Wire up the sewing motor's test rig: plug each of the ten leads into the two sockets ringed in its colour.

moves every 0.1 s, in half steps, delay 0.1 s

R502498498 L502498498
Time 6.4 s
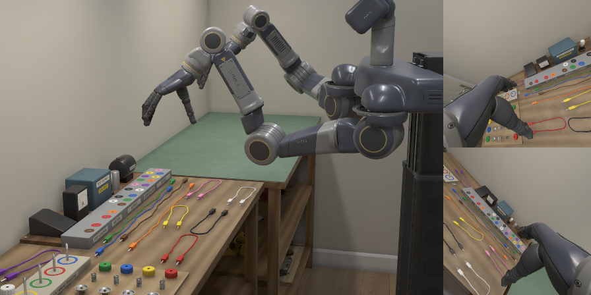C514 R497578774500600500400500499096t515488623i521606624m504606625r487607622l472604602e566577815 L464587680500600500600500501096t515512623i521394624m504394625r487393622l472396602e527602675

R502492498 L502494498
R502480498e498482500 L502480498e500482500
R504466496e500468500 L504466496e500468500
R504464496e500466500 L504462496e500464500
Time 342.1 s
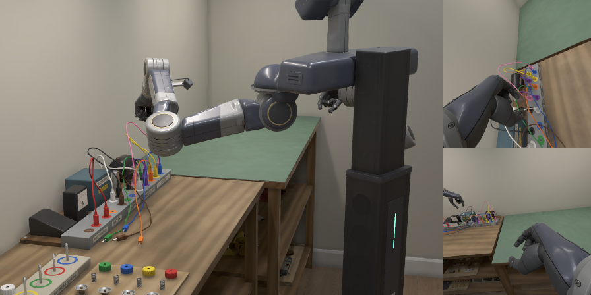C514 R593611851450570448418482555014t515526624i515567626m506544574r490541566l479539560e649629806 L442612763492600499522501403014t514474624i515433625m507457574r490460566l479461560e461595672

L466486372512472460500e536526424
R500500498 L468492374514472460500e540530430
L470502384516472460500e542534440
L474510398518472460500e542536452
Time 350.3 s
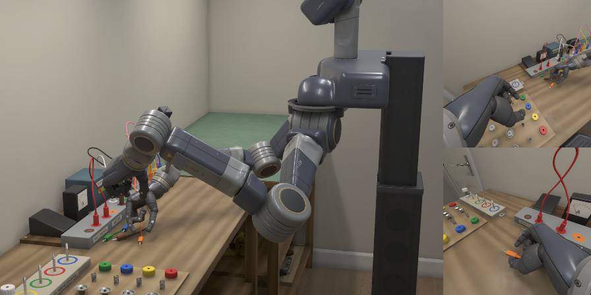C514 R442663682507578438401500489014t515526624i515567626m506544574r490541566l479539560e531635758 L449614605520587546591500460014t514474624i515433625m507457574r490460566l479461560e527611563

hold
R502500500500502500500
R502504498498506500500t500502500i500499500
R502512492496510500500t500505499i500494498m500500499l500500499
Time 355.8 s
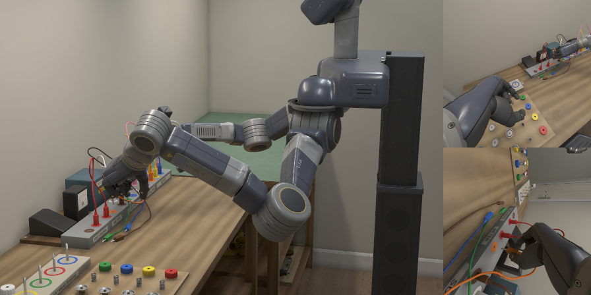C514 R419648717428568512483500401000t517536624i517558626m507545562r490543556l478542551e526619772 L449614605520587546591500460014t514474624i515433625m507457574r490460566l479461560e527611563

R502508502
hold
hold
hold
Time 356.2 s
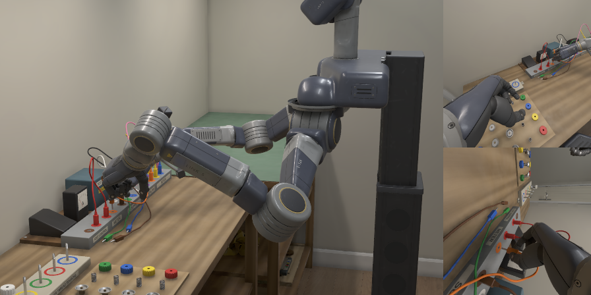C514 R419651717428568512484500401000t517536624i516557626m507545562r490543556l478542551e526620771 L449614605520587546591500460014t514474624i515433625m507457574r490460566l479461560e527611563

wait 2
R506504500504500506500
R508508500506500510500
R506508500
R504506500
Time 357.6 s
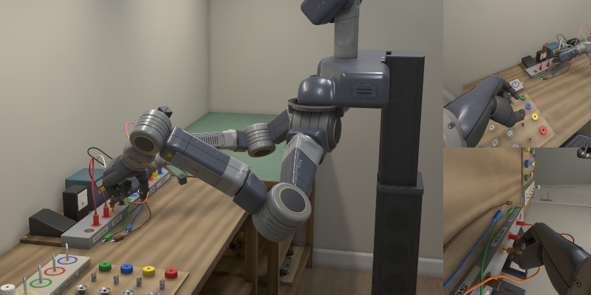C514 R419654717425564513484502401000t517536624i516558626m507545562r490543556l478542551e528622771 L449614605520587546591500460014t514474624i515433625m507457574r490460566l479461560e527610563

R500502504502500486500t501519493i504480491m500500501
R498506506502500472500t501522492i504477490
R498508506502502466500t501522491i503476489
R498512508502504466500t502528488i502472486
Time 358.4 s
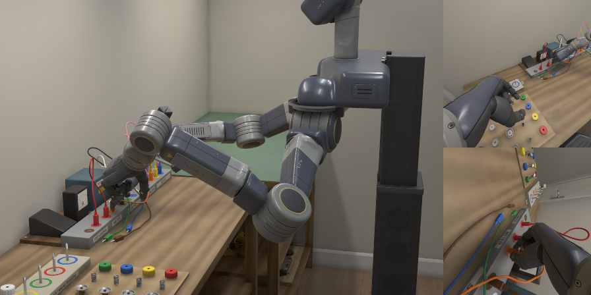C514 R419656717443581514485506401000t515537624i516557625m507545563r490543556l478542551e520614767 L449614605520587546591500460014t514474624i515433625m507457574r490460566l479461560e527610563

R506530518t508543473i511456468
R504530518t508541475i512453467
R506528516t507540474i511452469
hold
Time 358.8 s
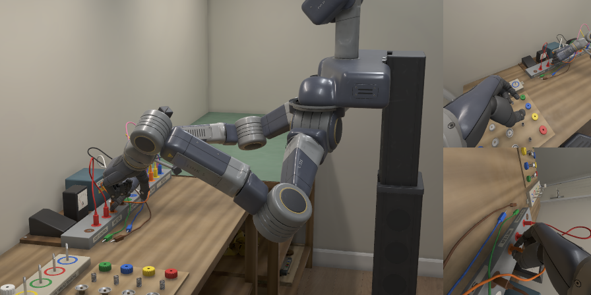C514 R419658719443581514484505401000t514543622i515564626m507545563r490543556l478542551e521616767 L449614605520587546591500460014t514474624i515433625m507457574r490460566l479461560e527610563

hold
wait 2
R504520508t509534477
R502520506t507524486i509457479m500500502r500499502l500499501
R502514502t504502499i504480494m500499503r500498507l501499503
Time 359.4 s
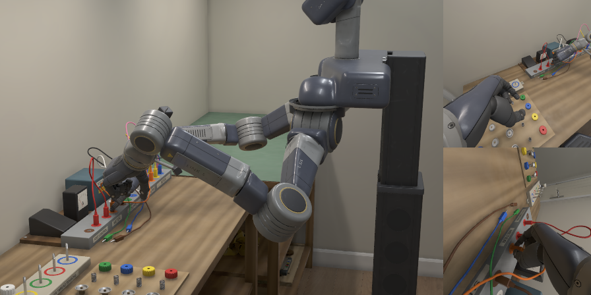C514 R419658719443581513484505401000t513546621i515566626m507545563r490543556l478542551e521616767 L449614605520587546591500460014t514474624i515433625m507457574r490460566l479461560e527610564

R502508498502500498500t503487503i501496499m500499509r500498506l501497506
R504502496500500500500t502483503i500502499l501498507
R506490496500500502500t501484502i499504499r500500502
R514472496t500491501i499504500m500499503r500500502e502488514
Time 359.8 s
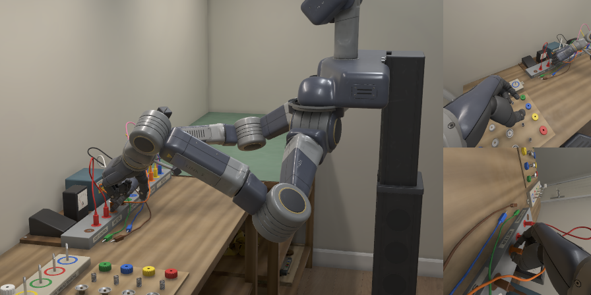C514 R419659718444581513485505401001t515537623i516563626m507544569r490541562l479539555e521616766 L449614605520587546591500460014t514474624i515433625m507457574r490460566l479461560e527611563

R522460494t500498500m500500502r500500502e502482520
R526450492500504498500t500501500r500500502l500500501
R528442490498508496500t500501500r500500502
R522448492496518488500
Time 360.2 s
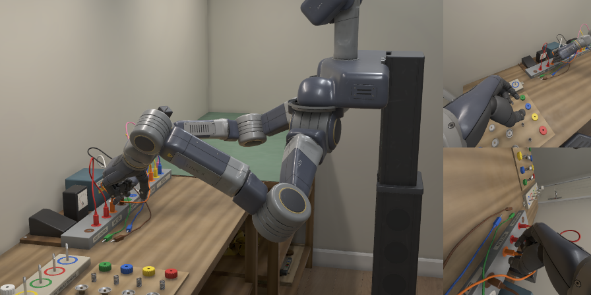C514 R423651716443581514483505402014t515526624i515567625m507544574r490540564l479539559e521613770 L449613605520587546591500460014t514474624i515433625m507457574r490460566l479461560e527611563

R512458490494530482500
R504466484492538476500
R500474482488544474500
R500480480484546474500e472470472
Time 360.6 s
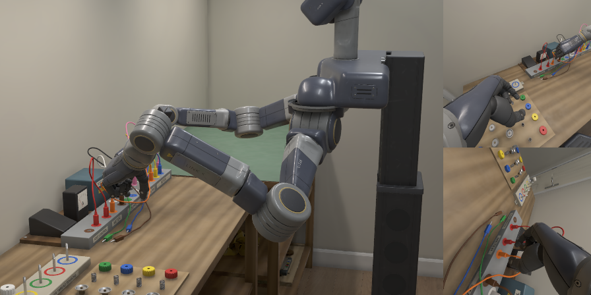C514 R426642714455587520468505405014t515526624i515567625m507544574r490540566l478539560e518607770 L449614605520587546591500460014t514474624i515433625m507457574r490460566l479461560e527611563

R502484478482546476500e474472472
R502488476480546478500
R502492476478546478500
R502494474478546480500
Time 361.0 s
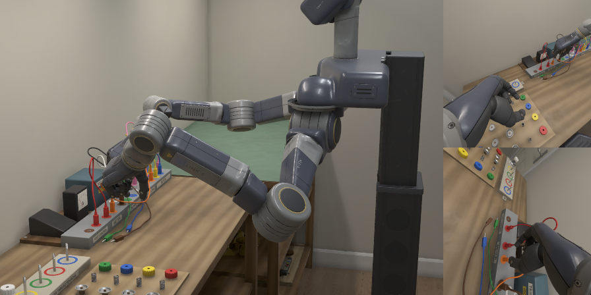C514 R427639709483597519435503424014t515526624i515567625m507544574r490540566l478539560e513601764 L449614605520587546591500460014t514474624i515433625m507457574r490460566l479461560e527610563

R502496472476546482500
R504502472474546484500
R506506474472546488500e498508492
R506508474472546490500
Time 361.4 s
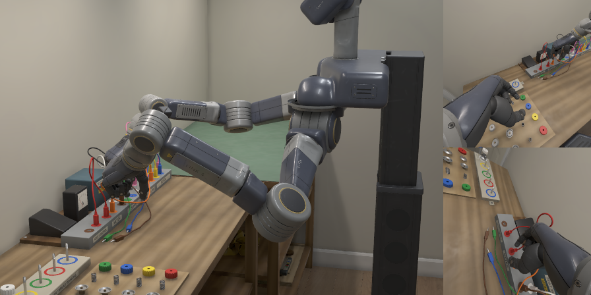C514 R427638702502600503413503451014t515526624i515567625m507544574r490540566l478539560e511601759 L449614605520587546591500460014t514474624i515433625m507457574r490460566l479461560e527610563

R506510474472544492500
R508514472470544494500
R508518474468546496500
R508520476470546500500
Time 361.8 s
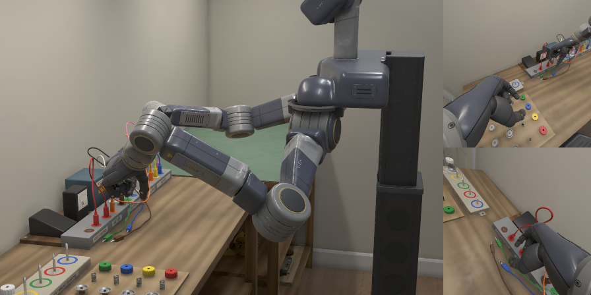C514 R428641695505598480402502483014t515526624i515567625m507544574r490540566l478539560e512606759 L449614605520587546591500460014t514474624i515433625m507457574r490460566l479461560e527611563

R510524478470546502500
R510528480470546504500e522546498
R510532484470544508500e524548496
R510536484472544510500
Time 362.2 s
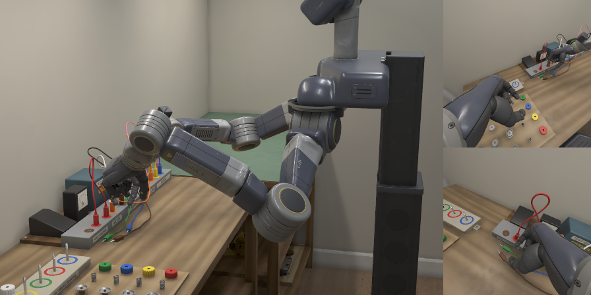C514 R429646689493591458402501518014t515526624i515567625m507544574r490540566l478539560e516616759 L449614605520587546591500460014t514474624i515433625m507457574r490460566l479461560e527611563

R510540486472544510500
R508544490476538512500
R506546494482530512500
R506542498490518506500
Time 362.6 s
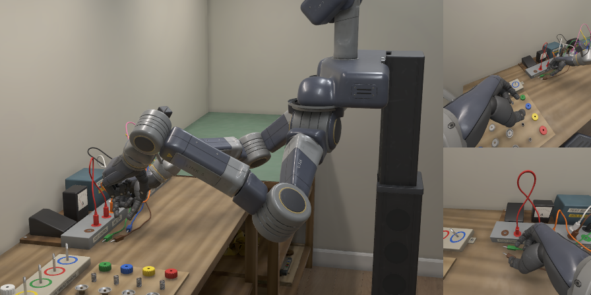C514 R430655685471579446412500547014t515526624i515567625m507544574r490540566l478539560e524629755 L449614605520587546591500460014t514474624i515433625m507457574r490460566l479461560e527611563

R504534500496508502500
R502520502e502504498
R502508502e498498502
Re498498500
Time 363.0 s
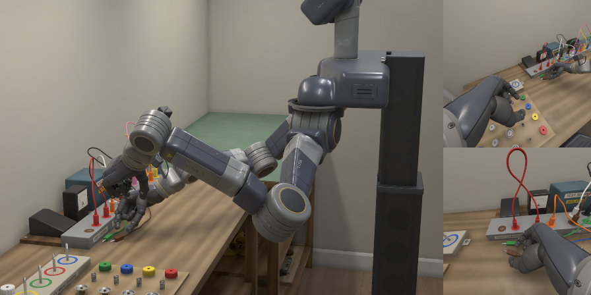C514 R430662684464576445416500555014t515526624i515567625m507544574r490540566l478539560e527634753 L449614605520587546591500460014t514474624i515433625m507457574r490460566l479461560e527611563

hold
hold
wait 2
R502500500500504502500
R500502498500508502500t500503500i500497500
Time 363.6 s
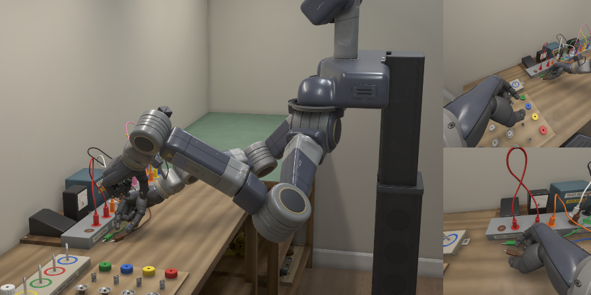C514 R430663685464576445416500555014t515526624i515567625m507544574r490540566l478539560e527634753 L449614605520587546591500460014t514474624i515433625m507457574r490460566l479461560e527611563

R496510494500516500500t500508498i501493498l500500499
R492516492500524500500t500503500i500497500l501500500
R496522494500520500500t500507498i501493498l501500499
R498522498500512500500t500498501i500501501l501500500
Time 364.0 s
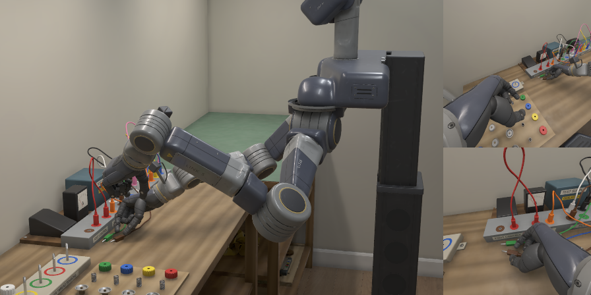C514 R429664684459576449422500562007t515531624i515563624m507544574r490540566l478539559e526635748 L449614605520587546591500460014t514474624i515433625m507457574r490460566l479461560e527611563

R500514500t501507498i501494498m500500499r500500499l500500499
R502506502t500496501i499503501m499500500r500500501l500500501
Ri499503501
Rt498494501i499505501r500500501
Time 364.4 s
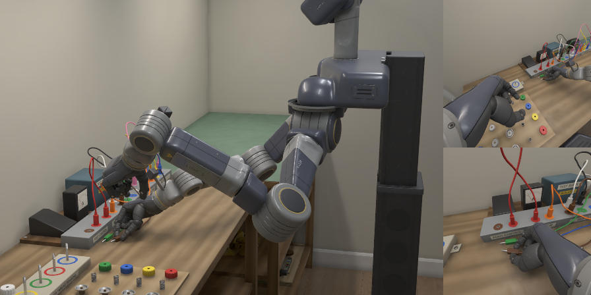C514 R428668683455576452427500568003t516534623i516560624m507544573r490540565l479539559e526635745 L449614605520587546591500460014t514474624i515433625m507457574r490460566l479461560e527611563

Rt499501501i500500501
Rt499503501i500497501
hold
Rt499506500i501494500
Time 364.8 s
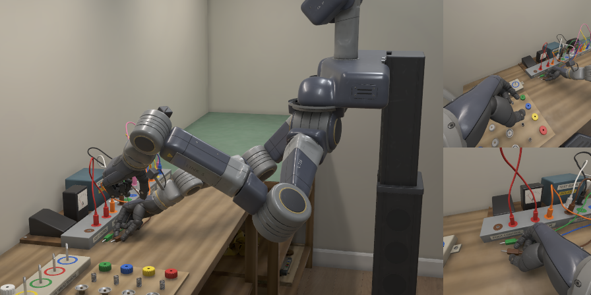C514 R428668683455576452427500568006t516532625i516562626m506544574r490540566l479539560e526635745 L449614605520587546591500460014t514474624i515433625m507457574r490460566l479461560e527611563

Rt499506500i501493500
Rt499503499i501495499
Rt500514495i502485495m500500499r500500498l500500498
Rt501526490i504474489m501500497r500500497l500500497
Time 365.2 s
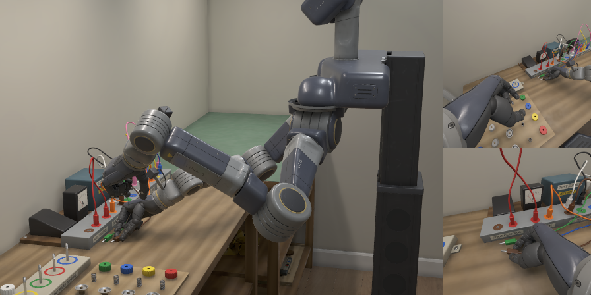C514 R428668683455576452427500568002t517534626i516558627m506544574r490540566l479539560e526635745 L449614605520587546591500460014t514474624i515433625m507457574r490460566l479461560e527611563

Rt502534485i506468484r500500497l501500497
Rm500500497r500500497l501501497
Rm500500497r500500497
Rm500500497r500500497l500500498
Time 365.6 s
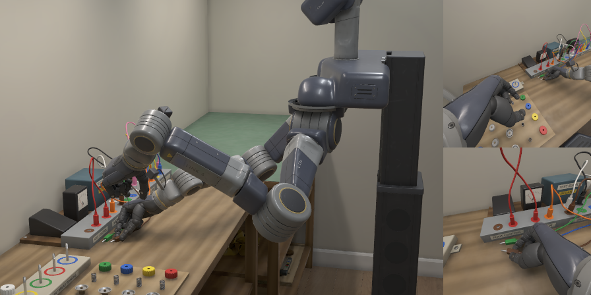C514 R428668683455575452427500568000t517536625i516556626m506544570r490540562l479539556e526635745 L449614605520587546591500460014t514474624i515433625m507457574r490460566l479461560e527611563

Rm500500497r500500497l500500498
hold
Rm500500497r500501497l500501498
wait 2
R504500502m500501497r500501498l500501498
R504496502
R502480500502496498500e490486506
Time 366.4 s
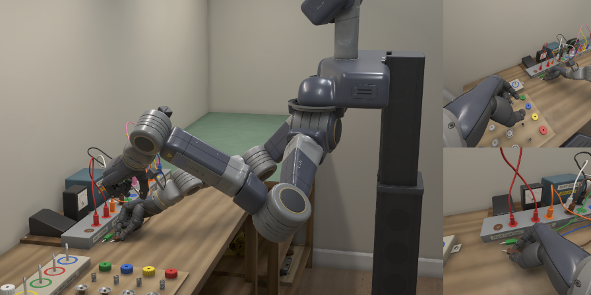C514 R428668683455575452427500568000t516536625i516556626m506544565r490541558l479540553e526635745 L449614605520587546591500460014t514474624i515433625m507457574r490460566l479461560e527611563

R502462500506490496500t502526490i505475489r499501499l500501499e482476512
R504450498512480492500t501517495i503483494m500500499
R504444492520468486500r499501499
R504444490526460484500t501517494r500501500
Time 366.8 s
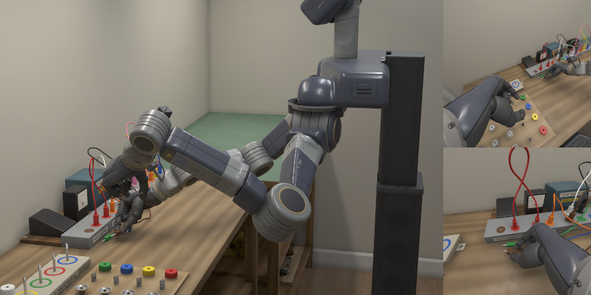C514 R428662683462579453421499562000t516536625i516557626m506545563r490542556l478542551e523631748 L449614605520587546591500460014t514474624i515433625m507457574r490460566l479461560e527610563

R506450488530458484500t501519493i503481492
R506456486532456488500t501517494i503482493
R506460482532456490500e464440492
R506464482532456492500i503483494
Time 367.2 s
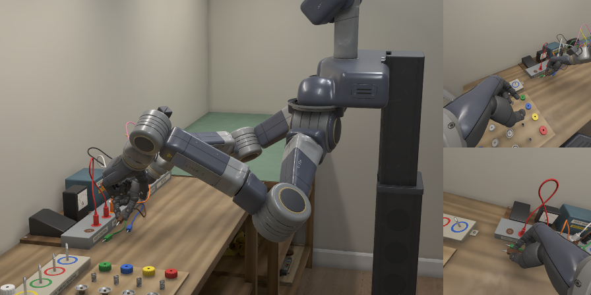C514 R430651680485592464406498534000t516536625i516557626m506545562r490543556l478542550e514619748 L449614605520587546591500460014t514474624i515433625m507457574r490460566l479461560e527610563

R502466484534456496500t501518494
R500470486534456500500
R496474486532458502500
R492478488532458504500
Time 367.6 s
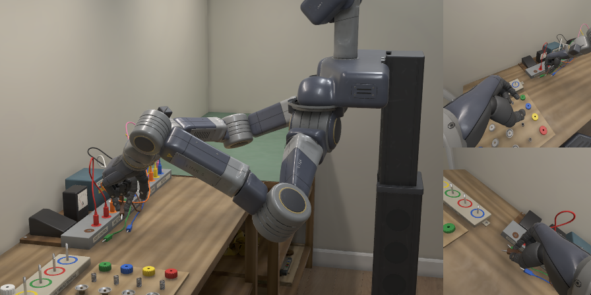C514 R430645677497599486400497501001t516536625i516557627m506545562r490543556l478542550e508608745 L449614605520587546591500460014t514474624i515433625m507457574r490460566l479461560e527610563

R488480490534458508500t501519493i503481492m500500501
R484484492532458510500t501517494i503482493
R480488494532456512500t501519494i503481493e490472480
R476492498530456516500t502522492i504478491e492476488
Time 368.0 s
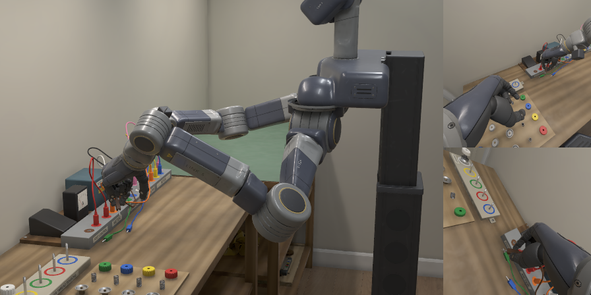C514 R427641675493599510405497468000t516536625i516557626m507545563r490543556l478542550e505601740 L449614605520587546591500460014t514474624i515433625m507457574r490460566l479461560e527610563

R474494500528458518500t502525490i505475489
R472498504526458522500t502527488i505472487
R472502506526458524500t503530487i506470486
R472506508524458524500t503532485i506467483
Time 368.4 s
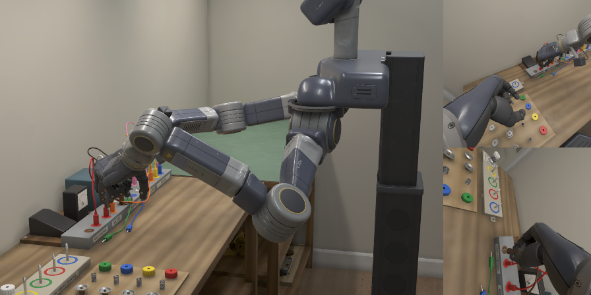C514 R421639675477594525419496442000t516536625i516557626m506545563r490543556l478542550e504598738 L449614605520587546591500460014t514474624i515433625m507457574r490460566l479461560e527611563

R472510508520458526500i506467483
R476514510518458528500
R480516510516460530500
R486526508512464526500
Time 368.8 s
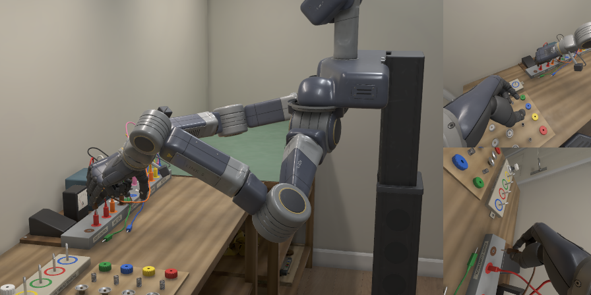C514 R412641677448580528446495416000t516537625i516557627m506545563r490543556l478542550e505601742 L449614605520587546591500460014t514474624i515433625m507457574r490460566l479461560e527611563

R492532506508472522500t503529488i505470486e510518518
R498534506504482514500t502520492i504478491m500500499e504514508
R500530504502492506500t501516494i503482493e504516498
R502520502
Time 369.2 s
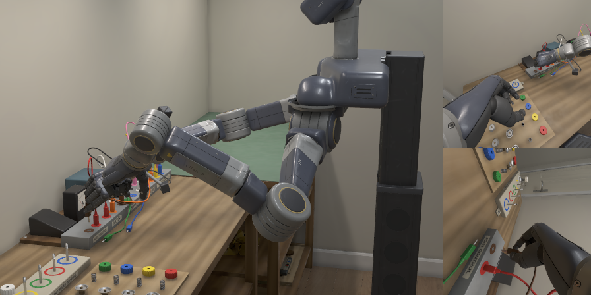C514 R409648678430569520466494406000t516536625i516557627m507545563r490543556l478542550e507605746 L449614605520587546591500460014t514474624i515433625m507457574r490460566l479461560e527610563

R504508500
hold
hold
hold
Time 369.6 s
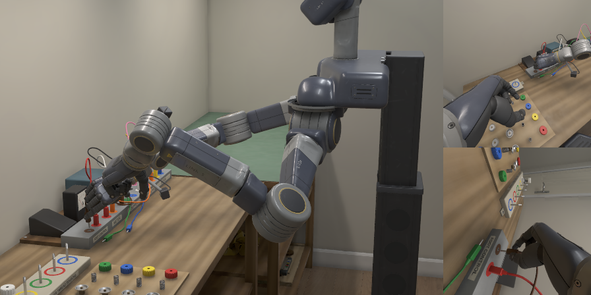C514 R409651678430568520467494406001t516535625i518557627m507545562r490543556l478542550e508607746 L449614605520587546591500460014t514474624i515433625m507457574r490460566l479461560e527611563

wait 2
R502502500
R502506498498500498500t502518494
R502506498
R502504502
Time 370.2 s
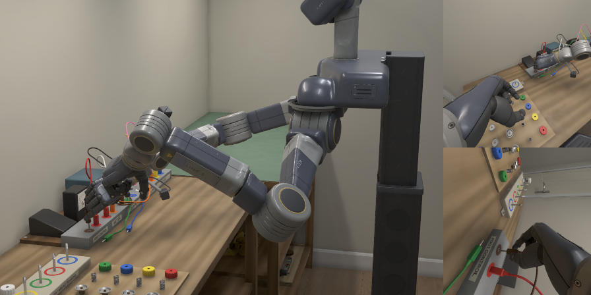C514 R409652677430569520467494406001t516535625i518557627m507545562r490543556l478542550e508607745 L449614605520587546591500460014t514474624i515433625m507457574r490460566l479461560e527611563

R504508502
R504510502
R504504502
R504500504
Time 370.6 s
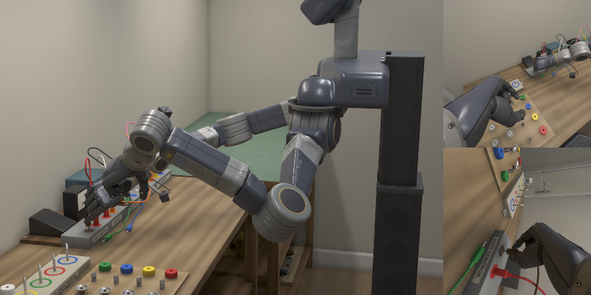C514 R408654677431569519467493406001t517535625i518557627m507545562r490543556l478542550e508608745 L449614605520587546591500460014t514474624i515433625m507457574r490460566l479461560e527611563

hold
R504500504
hold
Rt503518494
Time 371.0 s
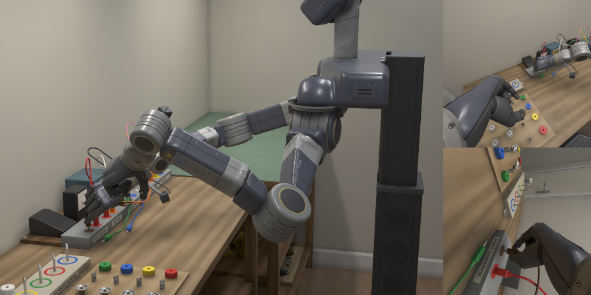C514 R409654678430569519467493406001t517535625i518557627m507545562r490543556l478542550e508608745 L449614605520587546591500460014t514474624i515433625m507457574r490460566l479461560e527611563

hold
hold
R502504504500498488500t503524491i503477490m500500501l500499501
R502508508498498478500t504534485i505468484
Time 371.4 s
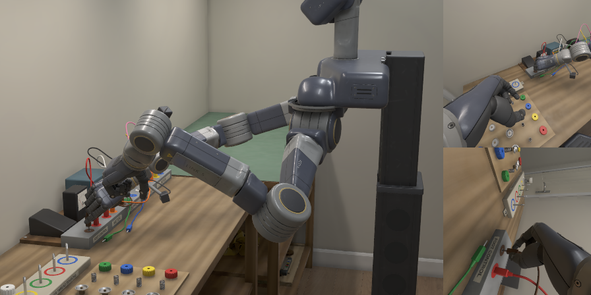C514 R409654678430569519467493406001t518535625i518557627m507545562r490543556l478542550e508608745 L449614605520587546591500460014t514474624i515433625m507457574r490460566l479461560e527611563

R502510508498500474500t505538481i508464480
R502514508498500476500t505542477i509460476l501500500
R504516508498500484500t505544474i510456471
R506520510t505547470i512453466
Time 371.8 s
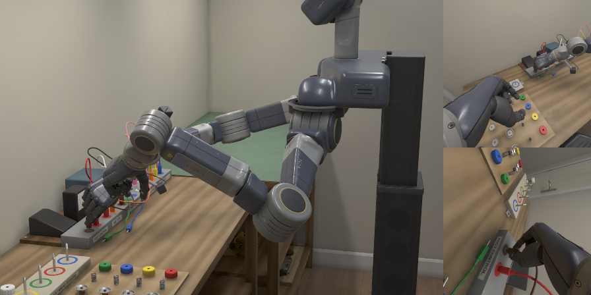C514 R409655679443580518467497406000t519537625i516557626m507545563r490543556l478541551e506605741 L449614605520587546591500460014t514474624i515433625m507457574r490460566l479461560e527611563

R508526512i512451465
R508528514502500498500t505542473i513448463
R506524510t503537474i513445464
R506524508
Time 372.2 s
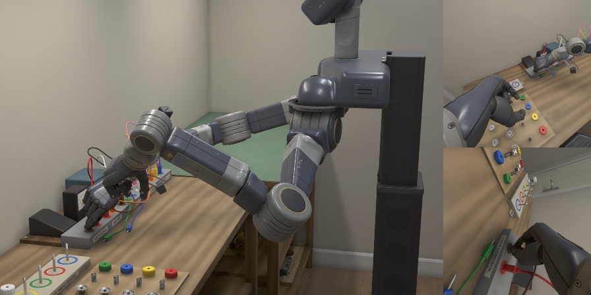C514 R409658680445581517467498406000t521549621i514566628m507545563r490543556l478541551e507606741 L449614605520587546591500460014t514474624i515433625m507457574r490460566l479461560e527611563

R508524508
Rt501532477
hold
hold
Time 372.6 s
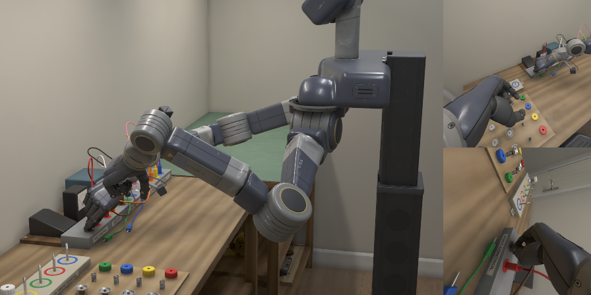C514 R409659681444581517467497406000t521552619i514569627m507545563r490543556l478541551e507607741 L449614605520587546591500460014t514474624i515433625m507457574r490460566l479461560e527611563

hold
R506518502t502530478
R506518500t500521487i511449475m500499502r500499502l500500501
R502512496502500498500t497498499i505472491m500497504r500496504l501498505
R500508490t495479504i501493497m500499509r500498508
R500502490500500500500t495478504i501499498m500500506r500499505l501498506
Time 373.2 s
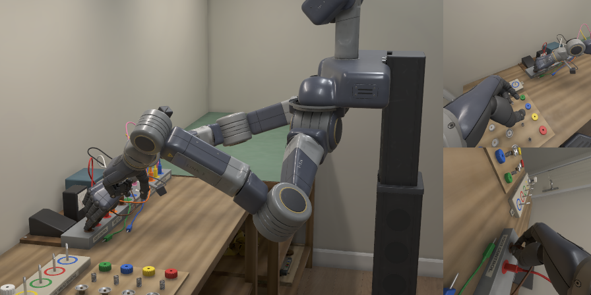C514 R409659680444581517467497406000t520546621i515565627m507543566r490541559l479540554e507607741 L449614605520587546591500460014t514474624i515433625m507457574r490460566l479461560e527611564

R502492492t495484503i501498498m500500504r500500504
R512474492t498490502i500502500m500500502r500500504l500500503
R520460492t499497500m500500502r500500505e496476516
R526448494500502500500m500500502r500500503
